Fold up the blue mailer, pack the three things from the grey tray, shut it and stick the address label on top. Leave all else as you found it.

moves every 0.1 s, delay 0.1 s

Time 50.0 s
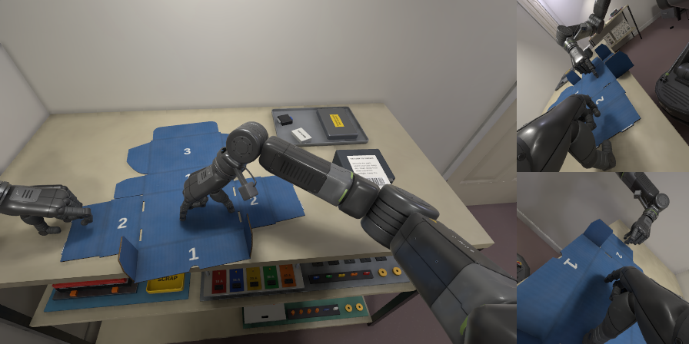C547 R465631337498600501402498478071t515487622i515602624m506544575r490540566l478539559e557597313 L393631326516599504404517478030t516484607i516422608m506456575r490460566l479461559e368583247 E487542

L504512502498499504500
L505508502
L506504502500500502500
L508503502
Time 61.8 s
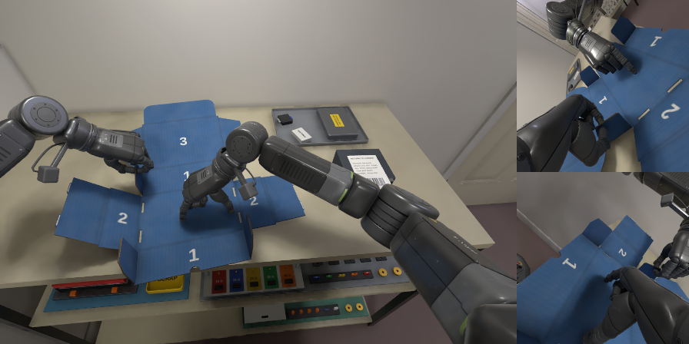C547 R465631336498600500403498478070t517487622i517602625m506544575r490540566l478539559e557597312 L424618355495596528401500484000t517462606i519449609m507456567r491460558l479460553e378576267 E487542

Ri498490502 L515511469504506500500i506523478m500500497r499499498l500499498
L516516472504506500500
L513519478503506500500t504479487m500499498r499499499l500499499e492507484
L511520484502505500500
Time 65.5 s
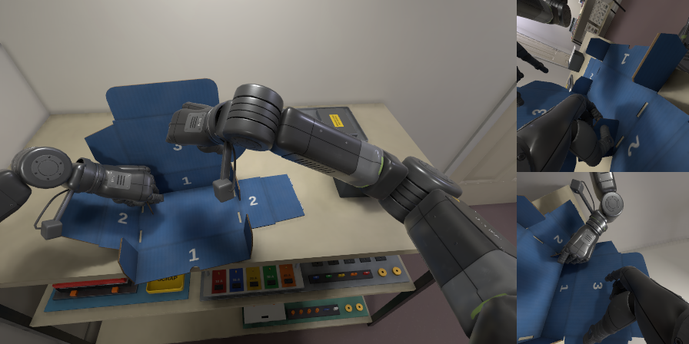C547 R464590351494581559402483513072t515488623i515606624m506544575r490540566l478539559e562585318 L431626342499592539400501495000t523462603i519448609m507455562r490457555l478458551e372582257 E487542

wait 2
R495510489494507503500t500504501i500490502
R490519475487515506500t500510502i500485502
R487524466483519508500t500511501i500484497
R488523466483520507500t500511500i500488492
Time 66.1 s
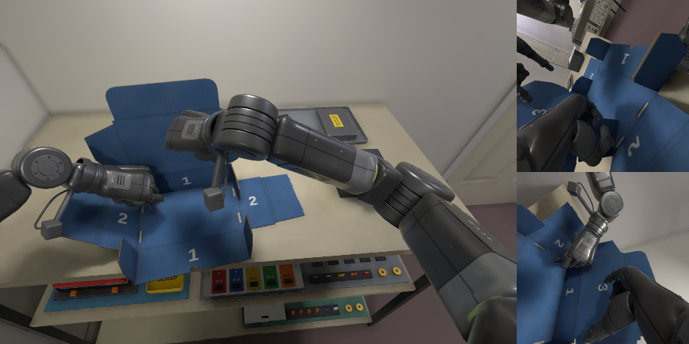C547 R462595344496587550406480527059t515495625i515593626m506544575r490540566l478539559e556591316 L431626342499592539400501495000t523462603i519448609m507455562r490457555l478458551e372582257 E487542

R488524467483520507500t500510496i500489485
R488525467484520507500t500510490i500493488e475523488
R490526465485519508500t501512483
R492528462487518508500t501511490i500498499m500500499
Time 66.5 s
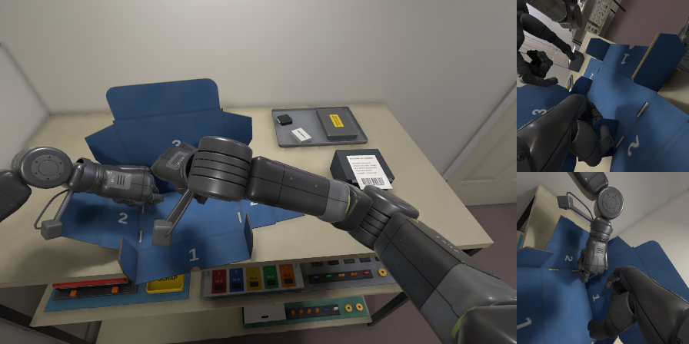C547 R457605329498595530420481556037t516509618i516579611m506544575r490540566l478539559e546601311 L431626342499592539400501495000t523462603i519448609m507455562r490457555l478458551e372582257 E487542

R494530460489518507500t500511501i502489495m500500497r500500498l501500498
R496532461492517507500t499500499i500499497m500499500r500499500l501500500
R497533466494514506500t499502498i500498500m500499500r500500499
R498534472495511505500t500497495i499506501m500500501r500500501l500500501
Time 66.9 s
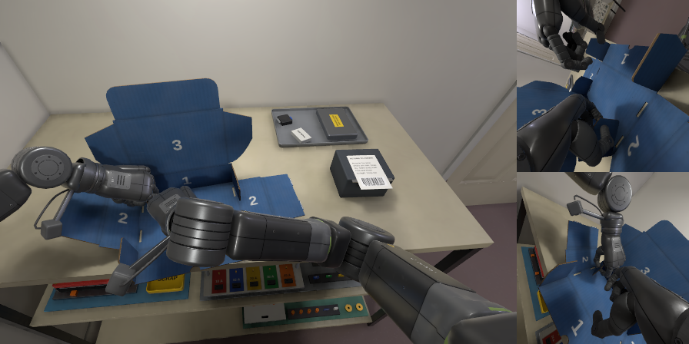C547 R455615314494598518436482575024t516519613i517572607m506544573r490540565l479539558e541611303 L431626342499592539400501495000t523462603i519448609m507455562r490457555l478458551e372582257 E487542

R499534483497506503500t500498496e505517483
R500533494
R501523501
hold
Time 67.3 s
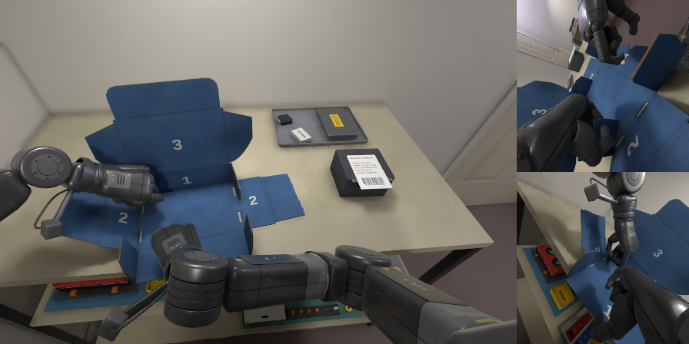C547 R454629305490598515445482582029t516516607i516578608m506544574r490540566l479539559e543619295 L431626342499592539400501495000t523462603i519448609m507455562r490457555l478458551e372582258 E487542

hold
hold
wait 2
R501500503
hold
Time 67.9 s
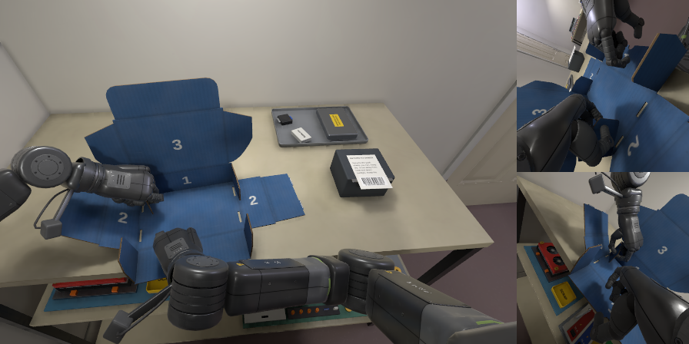C547 R455631305490598515445482581030t516516607i516578608m506544574r490540566l479539559e544619295 L431626342499592539400501495000t523462603i519448609m507455562r490457555l478458551e372582258 E487542

hold
hold
R500506502498501499500
R500512503496501498500
R499512504496501498500
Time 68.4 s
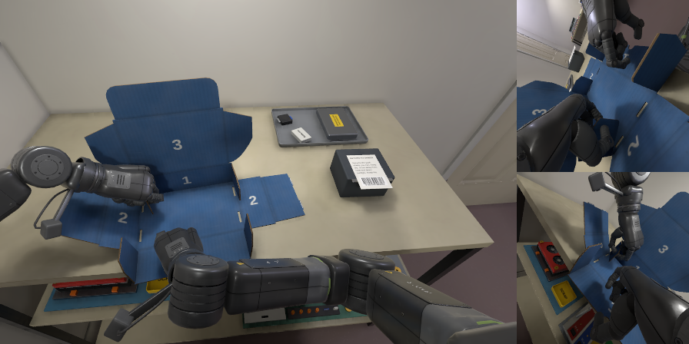C547 R455632305491599513445484582030t516516607i516578608m506544574r490540566l479539559e544619295 L431626342499592539400501495000t523462603i519448609m507455562r490457555l478458551e372582258 E487542

R499508505497500498500
R499504507498500499500
R499502509
R498501510
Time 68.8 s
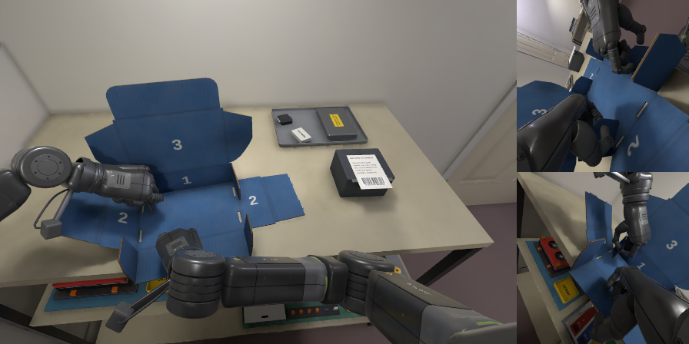C547 R454635307494599510445488583030t516516607i516578608m506544574r490540566l479539559e544620294 L431626342499592539400501495000t523462603i519448609m507455562r490457555l478458551e372582258 E487542

R498500509
R499498507504500503500t500501500
R500497506508500506500
R501496504511500507500t498503499
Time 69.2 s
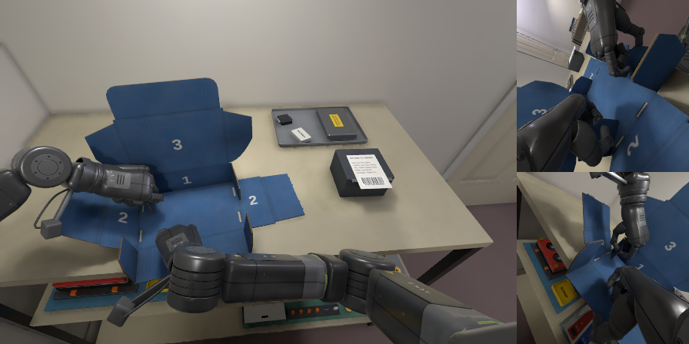C547 R454634309490598515445482582032t518513608i516578608m506544574r490540566l479539559e545620294 L431626342499592539400501495000t523462603i519448609m507455562r490457555l478458551e372582258 E487542

R501494503512500508500t498504499e512501498
R501491502513500509500e512501498
R501488503513500509500t497505498e511501498
R501485504513501509500e509501498
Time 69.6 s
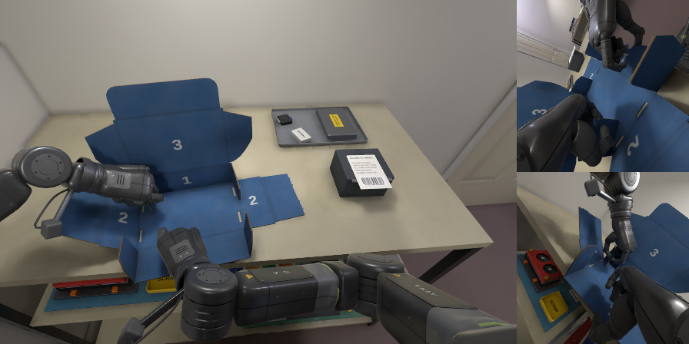C547 R454631309481594529448465578032t517514608i516578608m506544574r490540566l479539559e549620294 L431626342499592539400501495000t523462603i519448609m507455562r490457555l478458551e372582258 E487542

R500482507512501508500t497505498
R498477511510500507500t497505498
R497475516508500505500
R495476524t497505497
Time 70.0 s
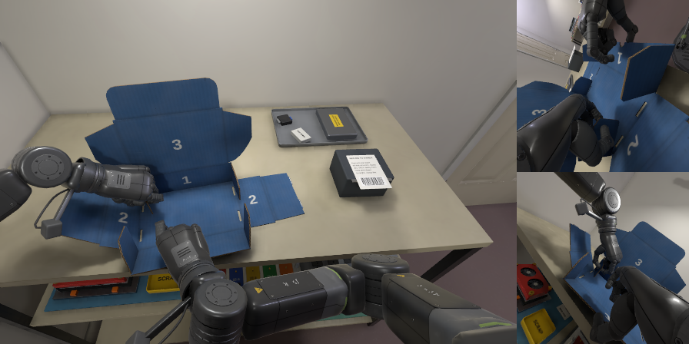C547 R453623312472586543453448571030t516516607i516578608m506544574r490540566l479539559e551620294 L431627343499592539400501495000t523462603i519448609m507454561r490457555l478458551e372582258 E487542

R493480529501500501500
R492488533497500499500e494485517
R493494532495500497500t499501499
R495498524496500497500
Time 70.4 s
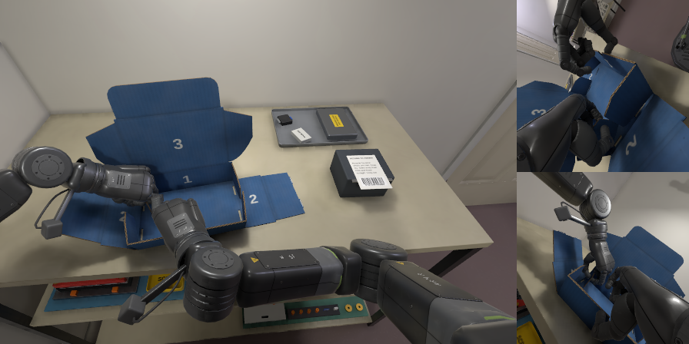C547 R451617322473587541452451573026t515519606i516578608m506544574r490540566l479539559e549615300 L431627342499592539400501495000t523462603i519448609m507454561r490457555l478458551e372582258 E487542

R497500514496499497500t500499500
R502496497493491494500t500498500
R506490485489482491500
R511484487490475490500t500498500
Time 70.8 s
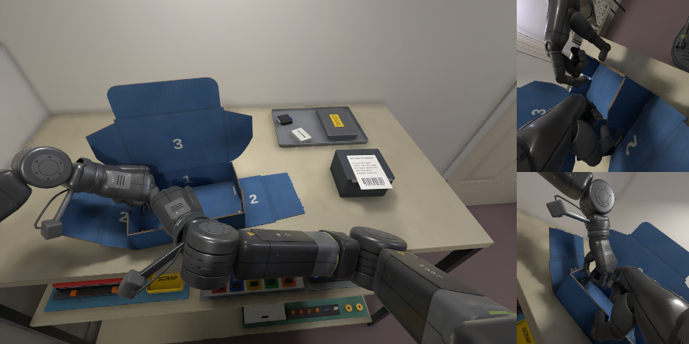C547 R451615321476593529440462571028t515518606i516578608m506544574r490540566l479539559e550611304 L431626342499592539400501495000t523462603i519448609m507454561r490457555l478458551e372582257 E487542

R513483496493471492500
R514483503495469494500t501498501
R515483506496468495500
R516484507498468496500
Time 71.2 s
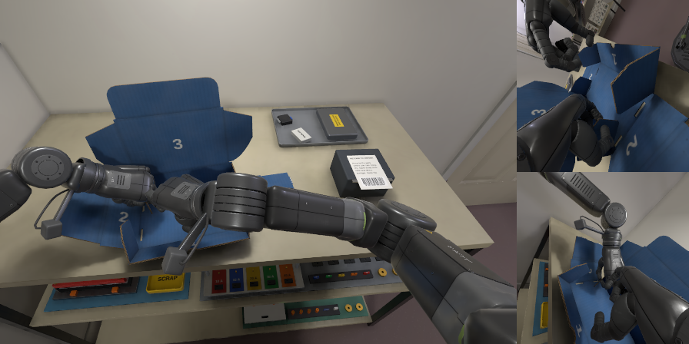C547 R456609319477597513413474542030t516516607i516578608m506544574r490540566l479539559e561599311 L431626342499592539400501495000t523462603i519448609m507454561r490457555l478458551e372582257 E487542

R519486508499468498500
R526492510502469502500
R533498513504471506500
R533502513505477508500
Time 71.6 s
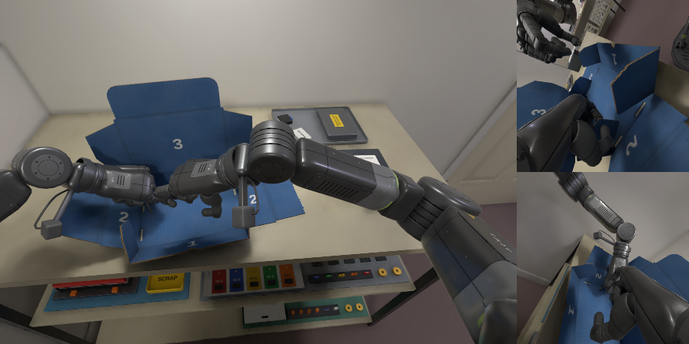C547 R464605322474596506404474506030t516516607i516578608m506544574r490540566l479539559e571592313 L431626342499592539400501495000t523462603i519448609m507454561r490457555l478458551e372582257 E487542

R528505511505483509500
R524507510506487508500
R524508510506487508500
R533510513507483510500
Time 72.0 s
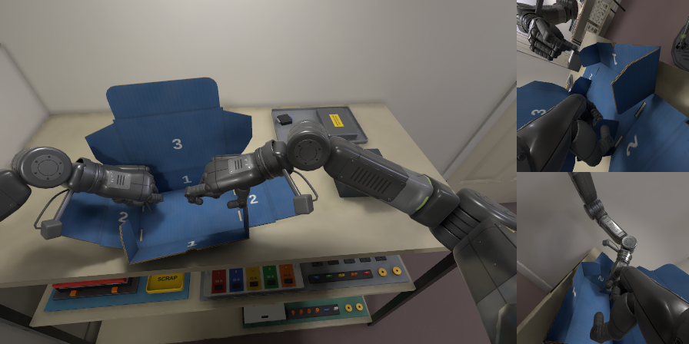C547 R476607326460592506410462479030t516516607i516578608m506544574r490540566l479539559e586593305 L431626342499592539400501495000t523462603i519448609m507454561r490457555l478458551e372582257 E487542

R542512516509478514500
R547514518511475516500
R544514517511476515500
R528509512507484510500
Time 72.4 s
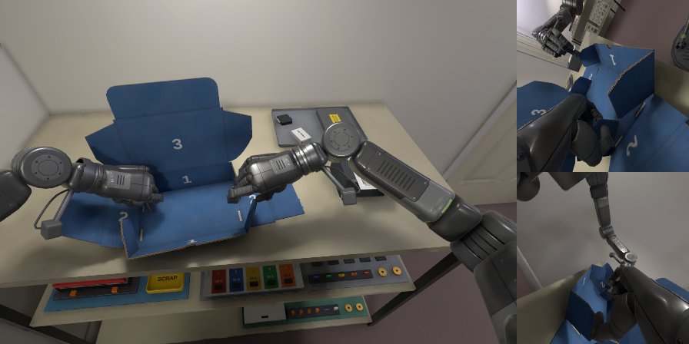C547 R493612332441581503430451448030t516516607i516578608m506544574r490540566l479539559e592598297 L431626342499592539400501495000t523462603i519448609m507454561r490457555l478458551e372582257 E487542

hold
R499501501
hold
hold
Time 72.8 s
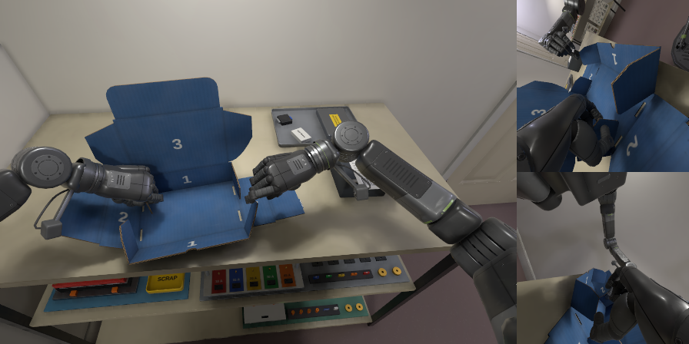C547 R496612333438579501435450443030t516516607i516578608m506544574r490540566l479539559e592599296 L431626342499592539400501495000t523462603i519448609m507454561r490457555l478458551e372582257 E487542

hold
hold
R498500500
hold
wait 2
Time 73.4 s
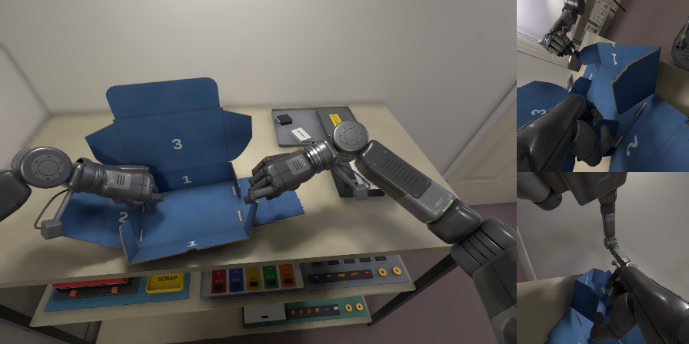C547 R495612333439579501435450443030t516516607i516578608m506544574r490540566l479539559e592599297 L431626342499592539400501495000t523462603i519448609m507454561r490457555l478458551e372582257 E487542

R500501501
Rt509506503i500509504m500500507r500500501
Rt534522504i502533506m499509531r500498515l500499506
Rt549542495i512554496m498551551r496524547l496509531
Rt543557481i517551486m499603524r490574548l483545544
